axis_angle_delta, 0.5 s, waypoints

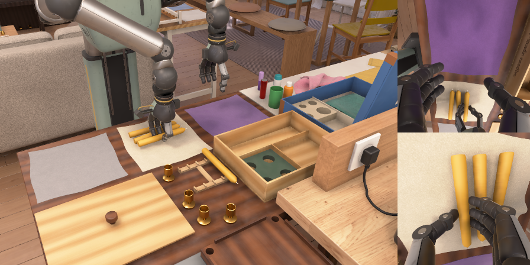R 479 -57 828, -17 0 -98, -98 3 17, 16, tips 0 -17 144, 23 17 146, 0 17 146, -23 17 146. L 460 175 955, 0 -1 -100, 100 -6 0, 70, tips 0 45 145, 23 -42 147, 0 -42 147, -23 -42 147. Base. Camera 1393 -515 1505, -70 46 -55, 55 83 0

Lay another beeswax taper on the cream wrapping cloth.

right position: -0.1 0.0 -0.3; rotation: -0.46 -0.88 -0.14 0.1; gripper: 1.4; thumb: 0.0 -0.1 0.0; index: 0.0 -0.1 0.0; middle: 0.0 -0.1 0.0; ring: 0.0 -0.1 0.0
left position: 0.0 0.0 0.0; rotation: 1.00 -0.03 0.00 0.1; gripper: 7.0; thumb: 0.0 0.0 0.0; index: 0.0 0.0 0.0; middle: 0.0 0.0 0.0; ring: 0.0 0.0 0.0
